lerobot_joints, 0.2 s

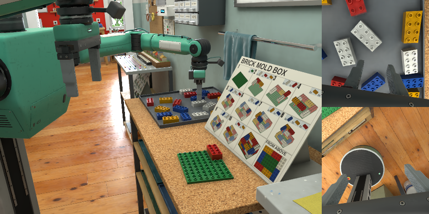R joints 128 58 -93 128 -56 100 -108, 382 -240 307, 0 0 -100, 0 -100 0, 110. L joints 89 64 -91 97 89 -89 37, 586 410 75, -1 0 -100, 6 -100 0, 44. Torso joints 541. Base. Camera 650 -786 451, -18 92 -33, 98 18 -5
{"right_j1.pos": 127.9, "right_j2.pos": 58.3, "right_j3.pos": -93.4, "right_j4.pos": 127.8, "right_j5.pos": -56.4, "right_j6.pos": 100.1, "right_j7.pos": -108.0, "right_grip.pos": 100, "left_j1.pos": 88.9, "left_j2.pos": 63.5, "left_j3.pos": -91.0, "left_j4.pos": 97.3, "left_j5.pos": 89.4, "left_j6.pos": -88.5, "left_j7.pos": 37.1, "left_grip.pos": 40, "t1.pos": 541.3, "forward.pos": 0.0, "left.pos": 0.0, "turn_left.pos": 0.0}

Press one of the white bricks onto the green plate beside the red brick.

{"right_j1.pos": 127.9, "right_j2.pos": 58.3, "right_j3.pos": -93.5, "right_j4.pos": 127.8, "right_j5.pos": -56.4, "right_j6.pos": 100.1, "right_j7.pos": -108.0, "right_grip.pos": 100, "left_j1.pos": 87.8, "left_j2.pos": 66.3, "left_j3.pos": -90.4, "left_j4.pos": 94.9, "left_j5.pos": 89.2, "left_j6.pos": -88.1, "left_j7.pos": 41.6, "left_grip.pos": 40, "t1.pos": 541.3, "forward.pos": 0.0, "left.pos": 0.0, "turn_left.pos": 0.0}
